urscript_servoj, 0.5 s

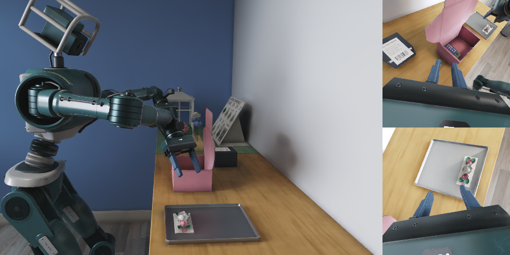R joints 88 34 -101 105 -125 104 130, 501 -227 129, 33 -54 -77, -86 -50 -2, 63. L joints 32 74 -29 116 102 -52 -27, 466 244 209, 45 -65 -62, -82 -57 1, 26. Torso joints 385. Base. Camera 424 -1323 473, 7 98 -18, 100 -7 1
servoj([1.5420, 0.5973, -1.7582, 1.8284, -2.1778, 1.8189, 2.2748]) # right
rq_move(108) # right
servoj([0.5641, 1.2980, -0.5048, 2.0301, 1.7764, -0.9074, -0.4769]) # left
rq_move(195) # left
set_torso([0.385])
set_base([0.000, 0.000, 0.0000])

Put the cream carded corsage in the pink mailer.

servoj([1.4890, 0.7786, -1.6921, 1.7474, -2.0650, 1.8451, 2.3765]) # right
